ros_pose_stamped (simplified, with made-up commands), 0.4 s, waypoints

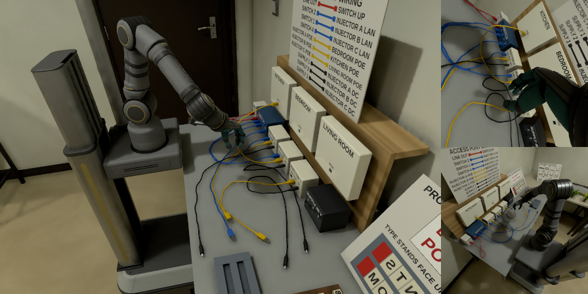R 366 -193 920, 12 -12 -99, 81 58 2, 23, tips 12 22 104, 20 57 105, 5 57 105. Base. Camera 231 -940 1455, 9 81 -58, 98 -16 -7
pose: {position: {x: 0.3661, y: -0.1934, z: 0.9200}, orientation: {x: 0.457, y: 0.885, z: -0.029, w: 0.080}}
gripper: {position: 0.0227}
thumb: {thumb_x: 0.0122, thumb_y: 0.0216, thumb_z: 0.1040}
index: {index_x: 0.0199, index_y: 0.0569, index_z: 0.1050}
middle: {middle_x: 0.0053, middle_y: 0.0569, middle_z: 0.1054}
base: {forward: 0.0000, left: 0.0000, turn_left: 0.000}

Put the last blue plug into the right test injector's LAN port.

pose: {position: {x: 0.3004, y: -0.3264, z: 0.9043}, orientation: {x: 0.622, y: 0.780, z: -0.045, w: 0.053}}
gripper: {position: 0.0229}
thumb: {thumb_x: 0.0123, thumb_y: 0.0214, thumb_z: 0.1041}
index: {index_x: 0.0199, index_y: 0.0570, index_z: 0.1050}
middle: {middle_x: 0.0053, middle_y: 0.0563, middle_z: 0.1054}
base: {forward: 0.0000, left: -0.0017, turn_left: 0.000}
